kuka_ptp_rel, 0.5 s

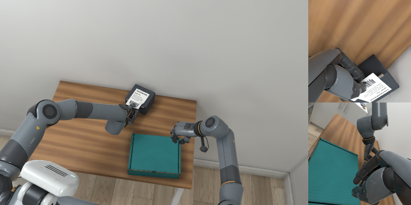R joints 43 73 -47 77 -57 70 101, 563 -276 160, 2 7 -100, 18 98 7, 5, tips 17 36 124, 24 58 124, 6 58 125, -14 58 121. L joints 92 20 -114 63 -138 32 96, 737 -16 74, 98 -22 -1, 1 0 100, 0, tips 17 -41 123, 24 -52 125, 6 -53 124, -13 -48 121. Torso joints 636. Base. Camera -112 -246 1323, 58 9 -81, 25 -97 8

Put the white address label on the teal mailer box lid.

R: GRIP(5.1)
L: PTP_REL {A1 1.67, A2 0.47, A3 -1.36, A4 -3.09, A5 17.81, A6 -2.72, A7 -15.50}
